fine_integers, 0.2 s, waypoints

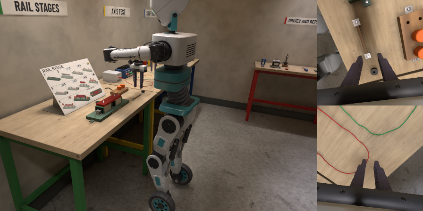R 405 -414 122, 0 0 -100, -77 -64 0, 22. L 342 -52 73, -1 1 -100, 100 -6 -1, 44. Base. Camera -499 1332 588, 40 -83 -38, -89 -45 5
40469,-41435,12235,28396,-13392,-24,2247,34216,-5180,7283,-22758,-21529,-13,4354,0,0,0

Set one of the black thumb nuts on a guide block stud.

40454,-41421,12232,28432,-13436,9,2247,33998,-12560,5283,-23151,-21229,47,4354,-2,1,-6
